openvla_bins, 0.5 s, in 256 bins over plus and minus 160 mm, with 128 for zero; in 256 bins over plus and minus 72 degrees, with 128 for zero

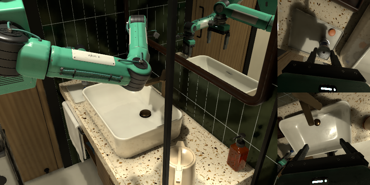R 0 -137 1304, 2 85 52, 41 47 -78, 110. L -346 -72 1702, 2 85 53, 64 40 -66, 45. Base. Camera 1746, -3 -85 -52

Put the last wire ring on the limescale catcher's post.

128 128 128 128 128 128 255 128 131 128 128 128 128 95 128 128 128
